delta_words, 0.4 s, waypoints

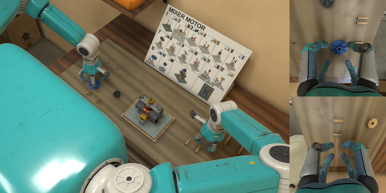R 283 913 403, 0 100 0, 99 0 12, 31, tips 0 -22 123, 22 0 123, 0 22 123, -22 0 123. L -173 977 721, 1 100 0, 10 0 -99, 64, tips 0 39 123, 39 0 123, 0 -38 123, -39 0 123. Base. Camera 1034, 5 84 54, 100 -6 0

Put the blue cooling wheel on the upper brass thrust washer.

R right 0 open 1t500500500i500500500m500500500r500500501 L left 3 down 31 near 3 ccw 16 close 1t500500500i500500500m500500500r501500500
